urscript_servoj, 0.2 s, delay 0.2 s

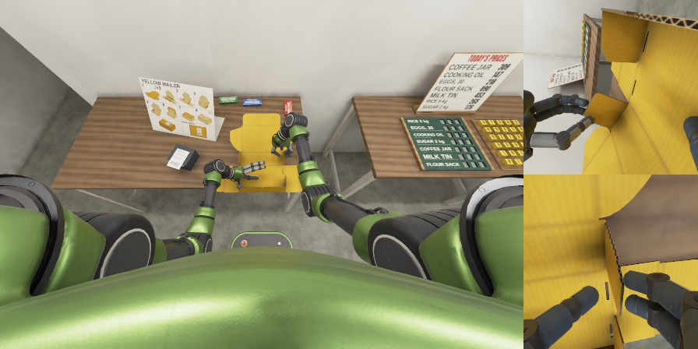R joints -9 21 74 31 -95 102, 569 -113 96, -9 -17 -98, 2 -99 17, 21, tips 0 -19 145, 12 19 146, -12 19 146. L joints -2 -3 85 36 -76 -83, 470 14 86, 20 -95 -25, -6 24 -97, 126, tips 0 74 146, 12 -73 147, -12 -73 146. Torso joints 708. Base. Head 0 66. Camera 88 -1 910, 41 0 -91, 0 -100 0
servoj([-0.1498, 0.3738, 1.2847, 0.5348, -1.6527, 1.7839]) # right
rq_move(212) # right
set_thumb([0.000, -0.019, 0.145]) # right
set_index([0.012, 0.019, 0.146]) # right
set_middle([-0.012, 0.019, 0.146]) # right
servoj([-0.0321, -0.0554, 1.4883, 0.6276, -1.3259, -1.4532]) # left
rq_move(0) # left
set_thumb([0.000, 0.074, 0.146]) # left
set_index([0.012, -0.073, 0.147]) # left
set_middle([-0.012, -0.073, 0.146]) # left
set_torso([0.708])
set_base([0.000, 0.000, 0.0000])
set_head([0.0007, 1.1517])

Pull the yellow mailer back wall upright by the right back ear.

servoj([-0.1331, 0.4419, 1.0271, 0.5358, -1.5666, 1.7136]) # right
rq_move(255) # right
set_thumb([0.000, -0.008, 0.142]) # right
set_index([0.012, 0.010, 0.145]) # right
set_middle([-0.012, 0.009, 0.145]) # right
servoj([-0.0216, -0.0660, 1.4609, 0.6539, -1.2859, -1.4805]) # left
set_thumb([0.000, 0.100, 0.129]) # left
set_torso([0.707])
set_base([0.000, 0.000, -0.0001])
